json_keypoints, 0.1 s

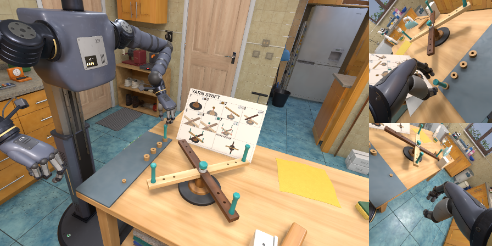R 281 -371 222, 1 0 -100, 94 34 1, 29, tips 15 25 124, 23 68 126, 6 69 126, -10 41 66, -22 39 59. L 339 205 136, 0 0 -100, -94 34 0, 31, tips 15 -24 124, 24 -69 126, 6 -70 125, -10 -40 66, -22 -39 60. Base. Camera 752 -606 648, -31 81 -50, 91 40 8
{"right": {"points": [280.2, -371.3, 342.4, 258.3, -379.7, 222.1, 304.3, -362.9, 222.6], "thumb": [15.3, 24.7, 124.4], "index": [23.3, 68.4, 125.7], "middle": [6.3, 68.9, 125.6], "ring": [-9.9, 40.6, 66.1], "little": [-21.5, 39.2, 59.3]}, "left": {"points": [339.0, 205.7, 256.2, 315.0, 214.0, 136.2, 362.5, 196.8, 136.2], "thumb": [14.9, -23.9, 124.2], "index": [24.1, -69.3, 125.5], "middle": [6.3, -69.5, 125.3], "ring": [-9.9, -40.3, 66.1], "little": [-21.7, -39.0, 59.7]}, "base": [0.0, 0.0, 0.000]}

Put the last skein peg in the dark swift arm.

{"right": {"points": [280.3, -371.3, 342.3, 258.4, -379.9, 222.1, 304.5, -362.9, 222.5], "thumb": [15.4, 24.0, 124.4], "middle": [6.3, 69.0, 125.6], "ring": [-9.9, 40.6, 66.2], "little": [-21.3, 39.2, 59.3]}, "left": {"points": [339.8, 206.3, 252.1, 315.6, 214.7, 132.2, 363.6, 197.3, 132.1], "thumb": [15.0, -23.3, 124.2], "middle": [6.3, -69.4, 125.2], "ring": [-9.9, -39.8, 66.0], "little": [-21.5, -39.0, 59.8]}}
